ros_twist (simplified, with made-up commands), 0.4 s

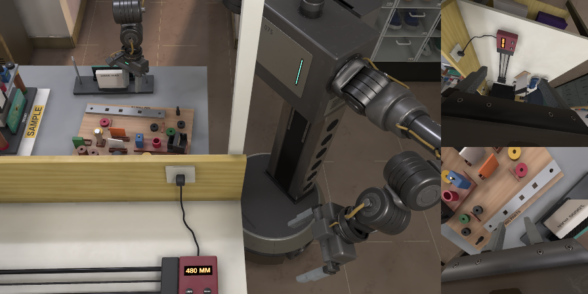R 434 -392 127, 18 6 -98, 34 -94 0, 41. L 498 454 383, 47 -33 -82, 57 82 0, 110. Base. Camera 867 605 1226, -38 -44 -81, -79 61 4

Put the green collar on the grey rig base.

right_twist: {linear: {x: -0.037, y: 0.189, z: -0.039}, angular: {x: 0.19, y: -0.22, z: 1.34}}
right_gripper: {position: 0.041}
left_twist: {linear: {x: 0.000, y: 0.000, z: 0.000}, angular: {x: 0.00, y: 0.00, z: 0.00}}
left_gripper: {position: 0.110}
cmd_vel: {linear: {x: 0.000, y: 0.000}, angular: {z: 0.000}}
